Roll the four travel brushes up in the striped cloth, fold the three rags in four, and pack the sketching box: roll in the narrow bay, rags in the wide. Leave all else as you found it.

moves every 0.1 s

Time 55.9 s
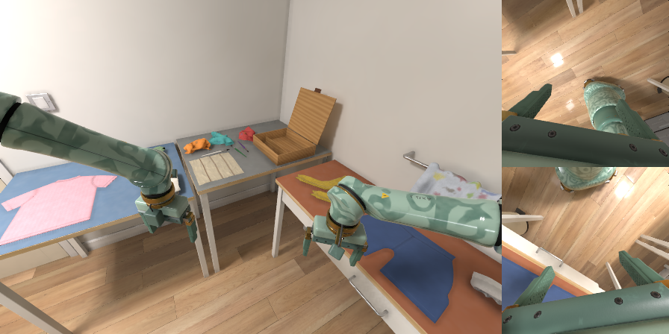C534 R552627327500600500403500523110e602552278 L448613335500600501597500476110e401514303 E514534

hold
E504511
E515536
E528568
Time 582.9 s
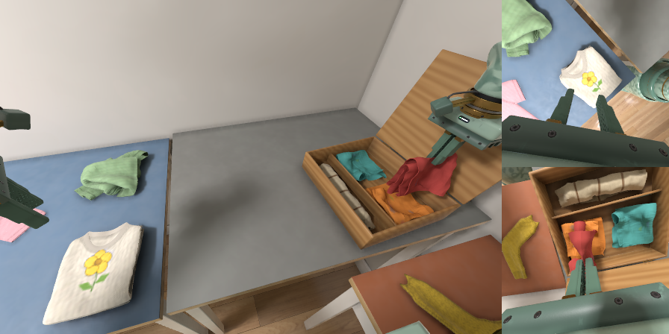C546 R606581334500600500469500595004e633540267 L409576296505599509570503429039e366532231 E486546

hold
hold
R500500500
R500506501
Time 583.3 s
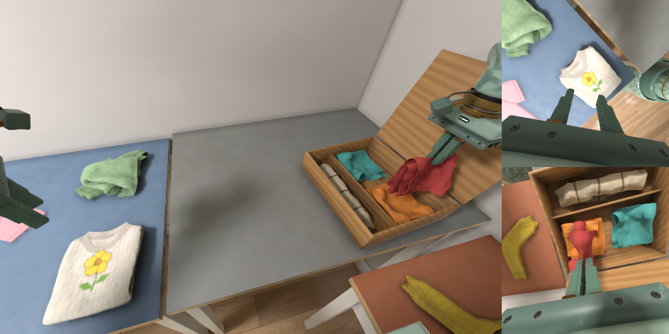C546 R606581334500600500469500595004e633540267 L409576296505599509570503429039e366532231 E486546

R500512503
R499517506
R498518508
R496519512498500499500
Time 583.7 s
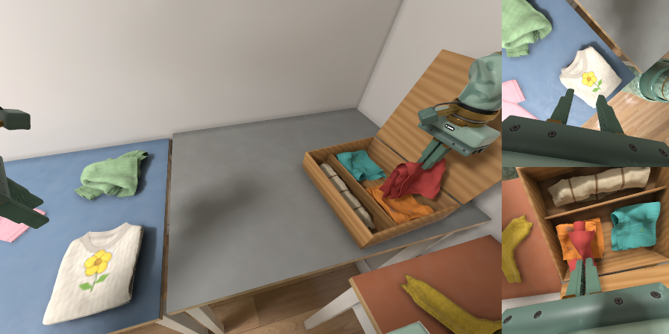C546 R606589337500600500469500595004e632539269 L409576296505599509570503429039e366532231 E486546

R495521515497500499500
R494522518496500499500
R493521519496499499500
R493519519496500499500
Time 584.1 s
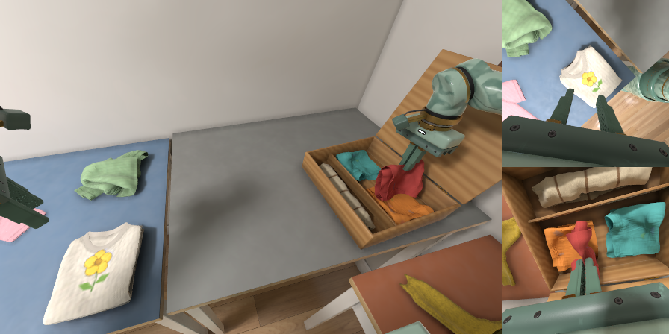C546 R603598344502600493469507595004e628535279 L409576296505599509570503429039e366532231 E486546

R494518518497500499500
R495516516498500499500
R495515515498500499500
R495514515497500499500
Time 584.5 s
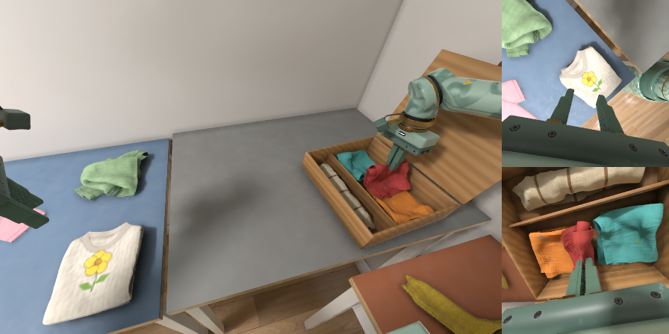C546 R600605352503599489469512594004e621533289 L409576296505599509570503429039e366532231 E486546

R495513514497499499500
R495513514498499499500
R495513514498500499500
R495512514497500499500
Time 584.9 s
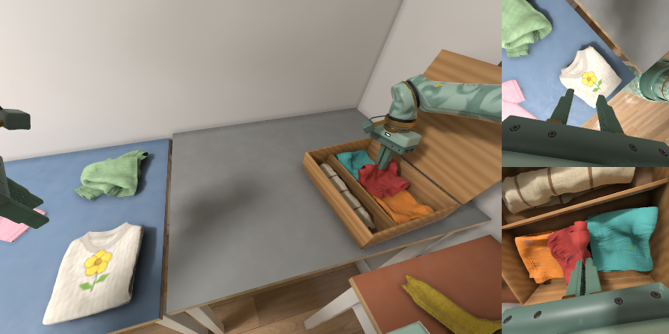C546 R598610358505599485469516594004e614535298 L409576296505599509570503429039e366532231 E486546

R495511514497500499500
R496510512497500498500
R497509509497500498500
R498507507
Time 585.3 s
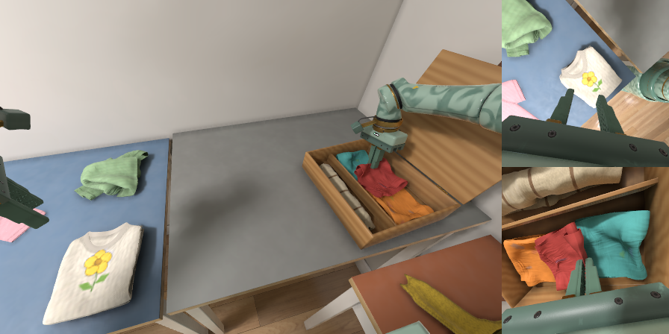C546 R597615363507598480470521593004e605537305 L409576296505599509570503429039e366532231 E486546

R499506505498500500500
R499505503498499499500
R499503502498499499500
hold
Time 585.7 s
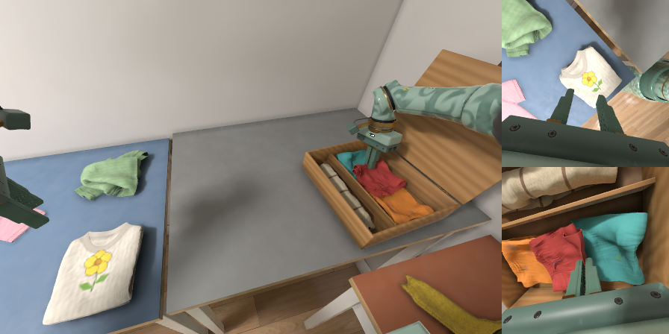C546 R596617364508597478469524592004e601539308 L409576296505599509570503429039e366532231 E486546

R500500500499500500500
hold
hold
hold
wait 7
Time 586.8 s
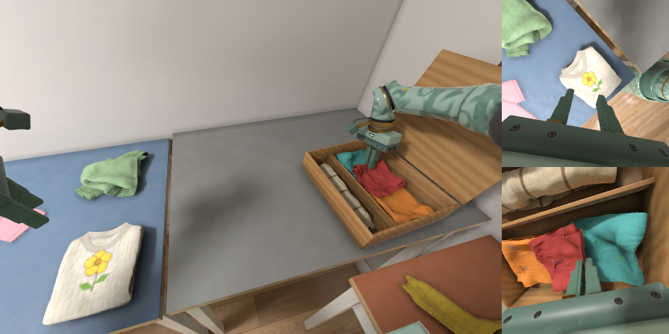C546 R596617364508597477469524592004e600540309 L409576296505599509570503429039e366532231 E486546

hold
R500499502501500500510
R499499504502500501520
R498499506502500501500
R498499507503500501500
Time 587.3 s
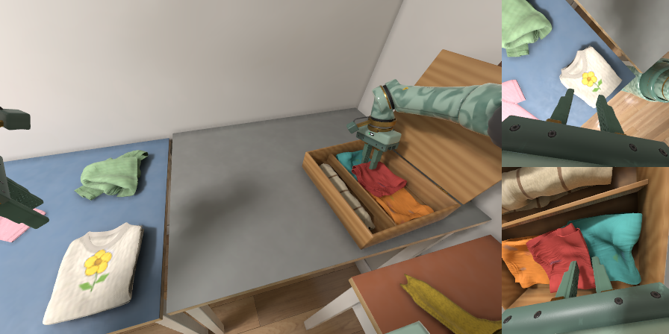C546 R596617365507597479469522593024e600540309 L409576296505599509570503429039e366532231 E486546

R497499509504500501500
R497499510506500502500
R497498510507500502500
R497497508507500502504
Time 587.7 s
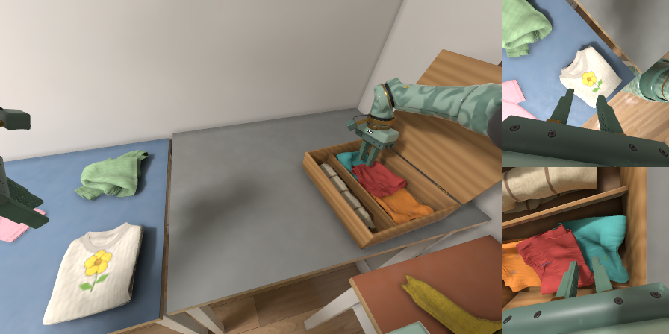C546 R594616370504599486469514594024e600540308 L409576296505599509570503429039e366532231 E486546

R498492506506500502500
R499486504505500502503
R499479503505500502500
R500475501505500502500
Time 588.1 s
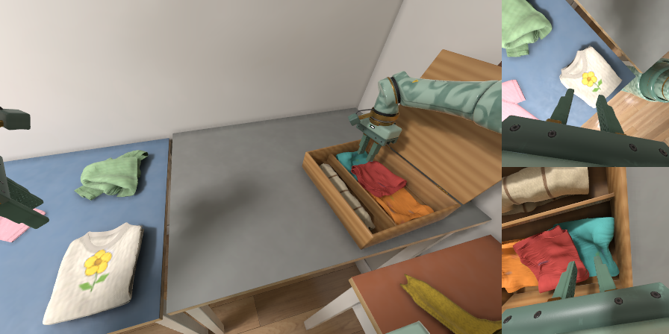C546 R594611372502600494469506595030e604537306 L409576296505599509570503429039e366532231 E486546

R499472498
R500471494502500500505
R499469490502500500500
R499468486502500501503
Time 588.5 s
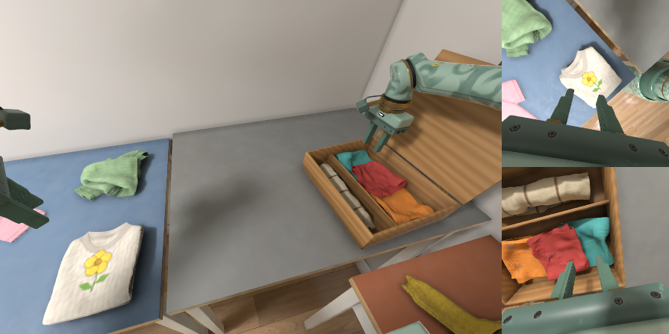C546 R594599370501600499469502595035e610532301 L409576296505599509570503429039e366532231 E486546

R499468483
R499470481
R499473481500500500500
R499475480500500500504
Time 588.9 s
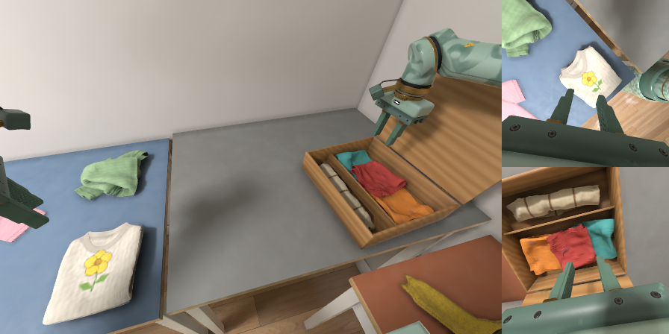C546 R593587363500600500468500595038e616527294 L409576296505599509570503429039e366532231 E486546

R498476478
R496477477
R496479475
R496481476
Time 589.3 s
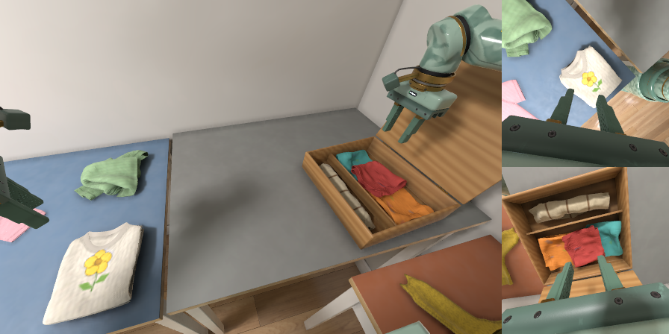C546 R592577353500600500468500595042e622526287 L409576296505599509570503429039e366532231 E486546

R498489484
R499496493500500500503
hold
hold
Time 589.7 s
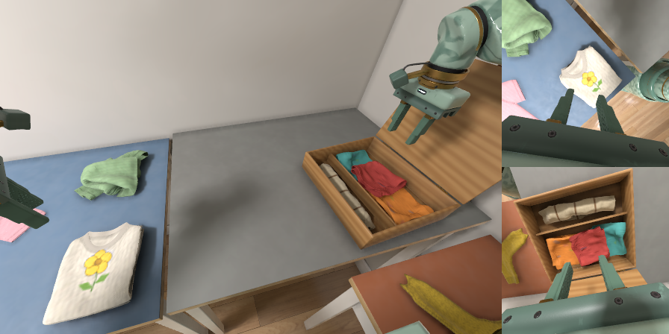C546 R591574349500600501468500595045e624526284 L409576296505599509570503429039e366532231 E486546

hold
hold
R488493487500503500500
R475487474500506500503
R469484467500506501500
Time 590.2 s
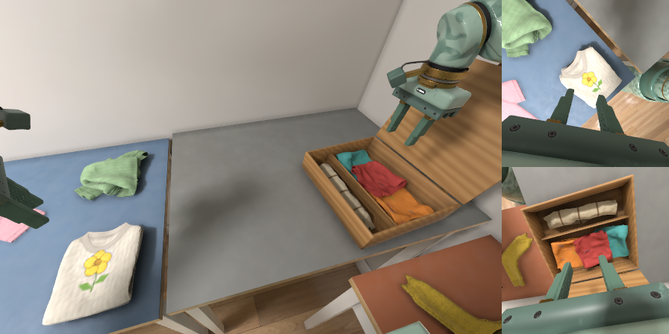C546 R587572344500600500472500596048e624526282 L409576295505599509570503429039e366532231 E486546

R470486468500506501500
R471489471500507500500
R471490472499507500503
R472492472499506501500
